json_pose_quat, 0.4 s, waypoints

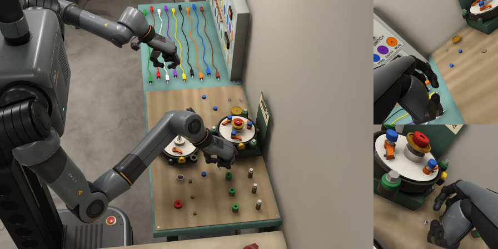R 569 -85 34, 0 0 -100, 99 -16 0, 8, tips 17 29 108, 25 64 109, 6 44 75, -13 40 66. L 425 299 118, 0 -1 -100, -100 0 0, 2, tips 17 -33 108, 25 -60 109, 6 -44 75, -13 -40 66. Base. Camera 368 -922 1148, 7 67 -74, 99 -10 1
{"right": {"position": [0.569, -0.085, 0.034], "rotation": [0.001, -0.762, -0.647, -0.002], "gripper": 0.008, "thumb": [0.017, 0.029, 0.108], "index": [0.025, 0.064, 0.109], "middle": [0.006, 0.044, 0.075], "ring": [-0.013, 0.040, 0.066]}, "left": {"position": [0.425, 0.299, 0.118], "rotation": [0.002, 0.708, -0.706, 0.004], "gripper": 0.002, "thumb": [0.017, -0.033, 0.108], "index": [0.025, -0.060, 0.109], "middle": [0.006, -0.044, 0.075], "ring": [-0.013, -0.040, 0.066]}, "base": [0.000, 0.000, 0.000]}

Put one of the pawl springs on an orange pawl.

{"right": {"position": [0.570, -0.087, 0.003]}, "left": {"position": [0.425, 0.300, 0.116], "rotation": [0.002, 0.711, -0.703, 0.001], "gripper": 0.003, "ring": [-0.013, -0.040, 0.067]}}
